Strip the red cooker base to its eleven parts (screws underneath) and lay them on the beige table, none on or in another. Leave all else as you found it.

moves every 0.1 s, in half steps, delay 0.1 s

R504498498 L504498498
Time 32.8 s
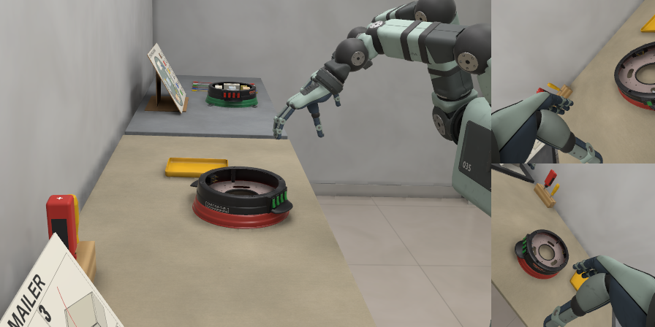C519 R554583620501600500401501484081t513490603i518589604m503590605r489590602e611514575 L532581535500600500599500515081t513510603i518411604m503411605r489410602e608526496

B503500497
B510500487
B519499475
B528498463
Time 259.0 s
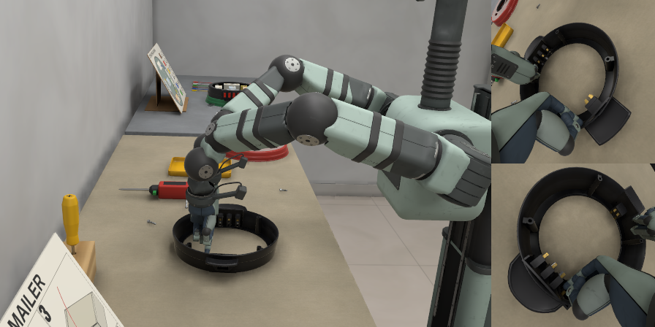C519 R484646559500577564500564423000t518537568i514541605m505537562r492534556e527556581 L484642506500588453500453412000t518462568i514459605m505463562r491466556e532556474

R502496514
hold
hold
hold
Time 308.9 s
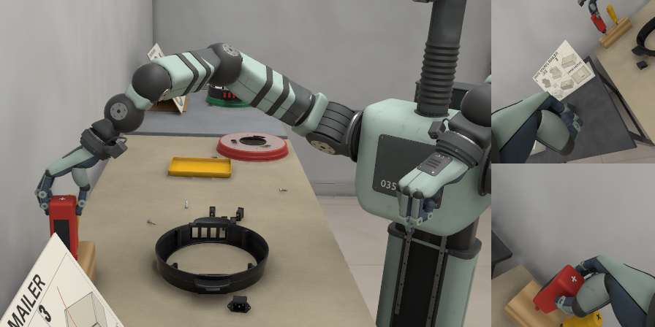C519 R423603468497599484401495485037t514515604i517564605m503564605r490555601e488545534 L565585427500600500589500546000t518462567i514460605m505463562r491466556e654528430

hold
Ri500501500m500501500r500502500
Rt500499500i500501500m500501500r500502500
Rt500498500i500503500m500503500r500504500
Rt500493500i500507500m500507500r500509500
Rt499491500i500509500m500509500r500515501
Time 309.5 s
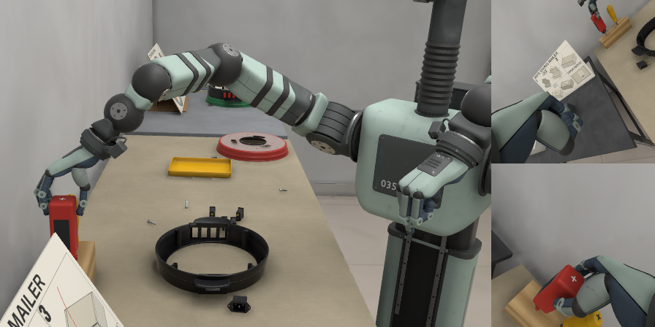C519 R423603468497599484401495485043t514512604i517567606m503567605r490558601e488545534 L565585427500600500589500546000t518462567i514460605m505463562r491466556e654528430

Rt499490500i500510500m500511500r500517501
Rt499490500i500510500m500511500r500516500
Rt500489500i500511500m500511500r500514500
Rt500489499i500511499m500511500r500511500
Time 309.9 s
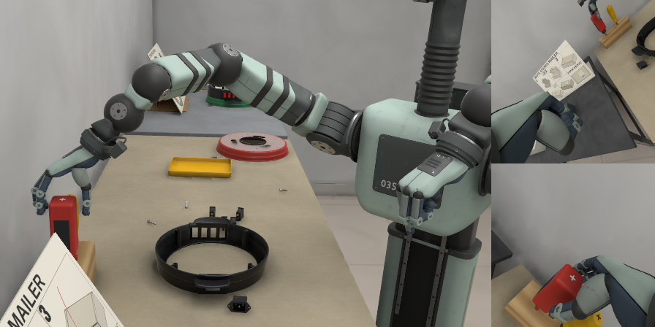C519 R423603468497599484401495485071t513498605i517582606m503582606r490579602e488545534 L565585427500600500589500546000t518462567i514460605m505463562r491466556e654528430

Rt500491499r500510500
Rr500507500
hold
hold
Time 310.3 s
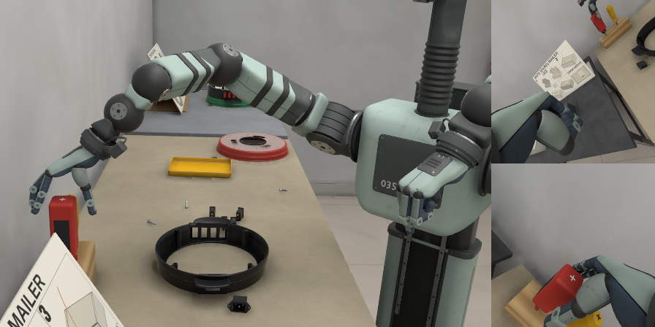C519 R423603468497599484401495485081t513490603i517587605m503589606r490590602e488545534 L565585427500600500589500546000t518462567i514460605m505463562r491466556e654528430

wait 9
R503494501
R503474501
R504450503
R504430503
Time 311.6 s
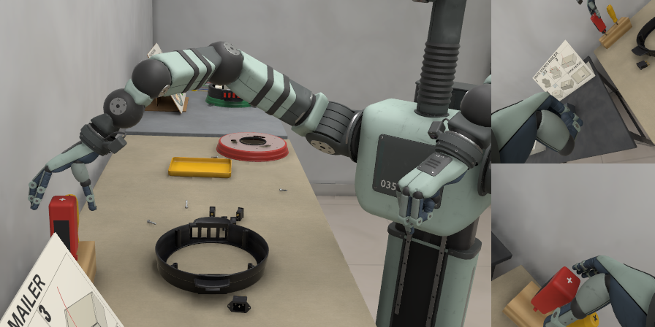C519 R423598468497599484401495485081t513490603i517587605m503589606r490590602e490542533 L565585427500600500589500546000t518462567i514460605m505463562r491466556e654528430

R507420501
R523424502503496501500
R542434504506490499500
R567458506513486498500e519474513
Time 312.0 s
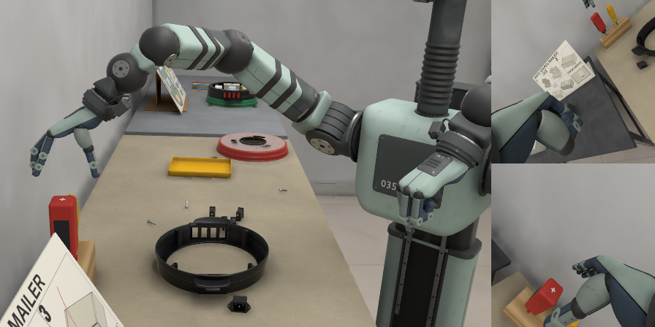C519 R426583468498599485402495483081t513490603i517587605m503589606r490590602e493537532 L565585427500600500589500546000t518462567i514460605m505463562r491466556e654528430

R589480506515482499500
R590488508515480499500e523468525
R581490508513482500500e527468516
R560494505511488499500e519480507
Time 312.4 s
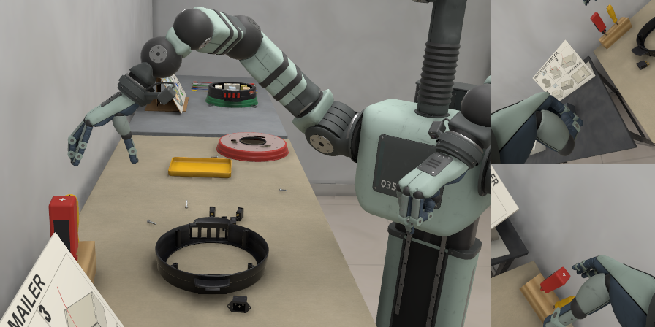C519 R444578469499600496405498469081t513490603i517587605m503589606r490590602e498530537 L565585427500600500589500546000t518462567i514460605m505463562r491466556e654528430

R537496503506494499500
R518498500504496498500
hold
R502500504500500500500
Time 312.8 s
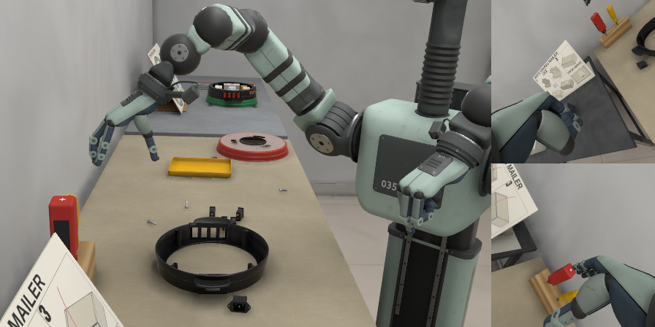C519 R451578469500600500407500464081t513490603i517587605m503589606r490590602e501527539 L565585427500600500589500546000t518462567i514460605m505463562r491466556e654528430

hold
hold
hold
Lt499500502i500497501m500500501
Lt499502515i499485503m500499510r500501504
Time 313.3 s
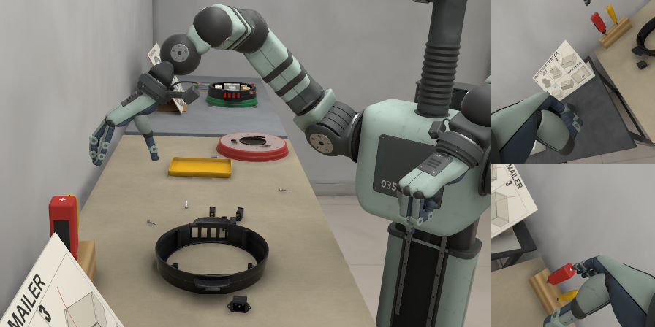C519 R451578470500600500407500464081t513490603i517587605m503589606r490590602e501527539 L565585427500600500589500546000t518462568i514460605m505463562r491466556e654528430

Lt497517532i500468503m499488529r500499521
Lt496536535i501458500m498469540r498477542
Lt496545522i503466498m499451532r498454542
Li504475496m500461516r498445526
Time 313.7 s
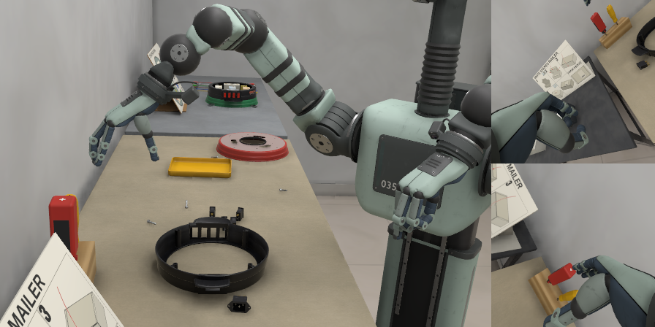C519 R451578470500600500407500464081t513490603i517587605m503589606r490590602e501527539 L565585427500600500589500546033t515483602i514428608m503447597r490460587e654528430

Lt499519499m500476502r500465507
Lm500488500r500481499
Lt500503499m500493500
hold
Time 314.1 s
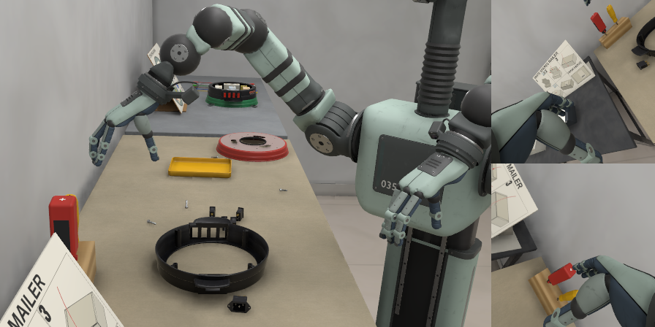C519 R451578470500600500407500464081t513490603i517587605m503589606r490590602e501527539 L565585427500600500589500546081t513510603i518412605m503411606r489412603e654528430

hold
hold
hold
hold
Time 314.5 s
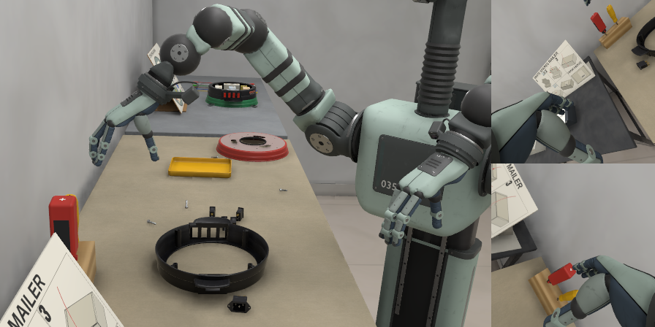C519 R451578470500600500407500464081t513490603i517587605m503589606r490590602e501527539 L565585427500600500589500546081t513510603i518412605m503410606r489410602e654528430

hold
hold
hold
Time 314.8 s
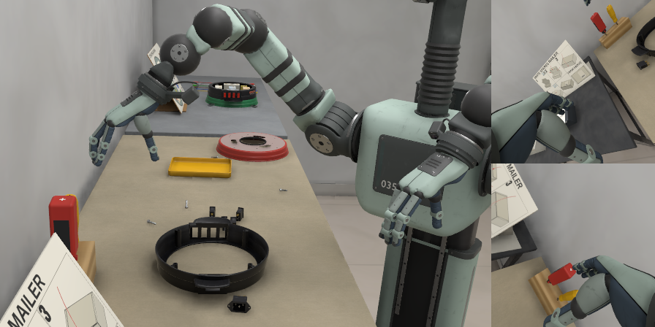C519 R451578470500600500407500464081t513490603i517587605m503589606r490590602e501527539 L565585427500600500589500546081t513510603i518412605m503410606r489410602e654528430

hold
hold
hold
hold
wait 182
done
